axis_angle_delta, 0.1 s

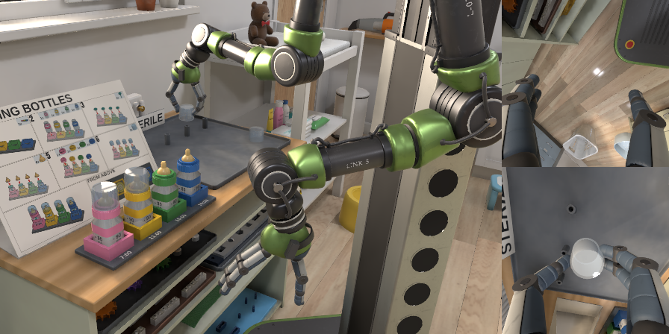R 357 -559 122, 0 0 -100, -93 38 0, 39, tips 0 -27 144, 12 28 146, -12 29 146. L 258 219 23, 30 0 -95, -95 0 -30, 126, tips 0 75 145, 12 -74 147, -12 -74 147. Base. Camera 429 911 592, -18 -89 -41, -98 17 5

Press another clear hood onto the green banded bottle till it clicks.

right position: 1.1 6.7 1.3; rotation: 0.06 -0.01 1.00 8.3; gripper: 2.4; thumb: 0.0 2.3 -0.8; index: 0.0 -2.0 -0.6; middle: 0.0 -2.1 -0.6
left position: 0.0 0.0 0.0
base: 0.0 0.0 0.0
